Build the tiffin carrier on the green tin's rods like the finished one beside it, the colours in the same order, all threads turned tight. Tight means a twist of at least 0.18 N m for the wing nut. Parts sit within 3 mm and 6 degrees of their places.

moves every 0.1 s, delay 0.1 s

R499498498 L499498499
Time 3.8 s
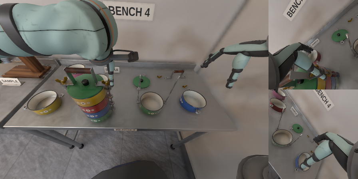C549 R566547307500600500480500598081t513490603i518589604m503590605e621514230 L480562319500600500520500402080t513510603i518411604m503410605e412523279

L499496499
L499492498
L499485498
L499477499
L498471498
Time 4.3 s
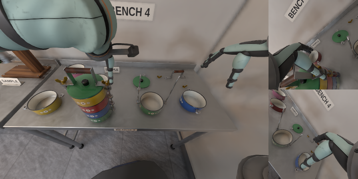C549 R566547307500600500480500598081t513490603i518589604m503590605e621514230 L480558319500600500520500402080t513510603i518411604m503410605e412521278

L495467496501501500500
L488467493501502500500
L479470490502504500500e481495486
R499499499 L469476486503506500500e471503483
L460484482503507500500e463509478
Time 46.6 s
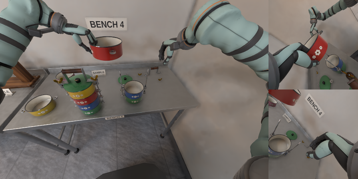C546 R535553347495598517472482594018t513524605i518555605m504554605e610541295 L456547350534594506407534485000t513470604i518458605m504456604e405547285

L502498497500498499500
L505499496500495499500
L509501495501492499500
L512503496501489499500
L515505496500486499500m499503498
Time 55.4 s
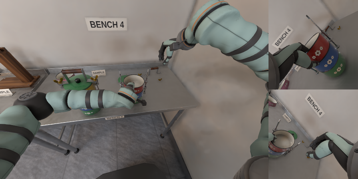C546 R535554347495598517472482594018t513524605i518555605m504554605e610541295 L499605345501593537495537407004t512472604i517456605m504454605e424567291

Lt501506500i500492500m500493500
L500498498t501505500i500491500
Lt501502500m500495500
hold
L499497499
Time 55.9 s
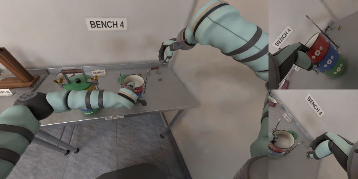C546 R535554347495598517472482594018t513524605i518555605m504554605e610541295 L499605345501593537495537407017t513477605i517447605m504447605e424567291

R499498499 L499494499
R499499500 L499489499
R499499500 L499482498i500499500
R498499500 L499475498m500499500e498484502
R498499500 L498469498
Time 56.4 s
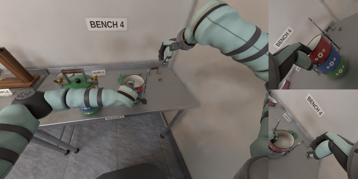C546 R535554347495598517472483594018t513524605i518555605m504554605e609541295 L499603345501593537495537407017t513476604i517446605m504446605e424565291

R499499501 L497465496t500499500i500501500m500501500
L491466491t500494499i500503500
L483470486500499500500t500499500i500501500
L474476480500498500500t500493498i500503499m500501500
L466481475500497500500t500502500i500500501e470485489
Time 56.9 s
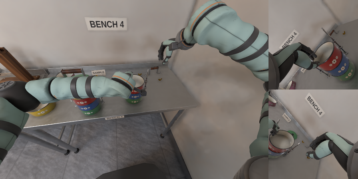C546 R534554348495598517472483594018t513524605i518555605m504554605e609541295 L496586342501593537495537407014t513473604i517447605m504447605e419555291

L461483472499496500500i500500501
L458484471499496500500
L457484472499496500500
L455484474499496500500
L454484476499496500500
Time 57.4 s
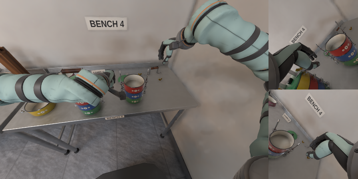C546 R534554348495598517472482594018t513524605i518555605m504554605e609541295 L475575327499593537501537407014t513474604i517447606m504447605e401547282

R499498498 L454485477499496500500
L453487479499496500500
L452489482499496501500
L453492485499496501500
L455496487499496500500e473510453
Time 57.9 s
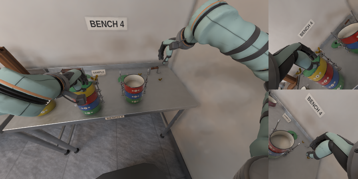C546 R534553348495598517472482594018t513524605i518555605m504554605e609541296 L449568316497593536507536407014t513474604i517447606m504447605e380541260

L454501489500496500500e476531456
L452506491500496500500e480525451
L451513493500496500500
L453518494500496500500
L455523496499496501500
